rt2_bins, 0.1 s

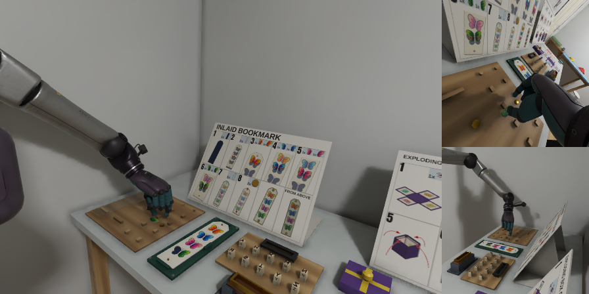R 586 33 35, 0 -9 -100, 3 -100 9, 13, tips 15 28 124, 15 67 126, 7 44 74, -10 40 66, -22 39 60. Base. Camera -6 -306 423, 93 25 -26, 27 -96 4

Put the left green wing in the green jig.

0 127 132 127 133 128 128 220 128 128 128 128 128 128 128 128 128 128 128 128 128 128 128 128 128 128
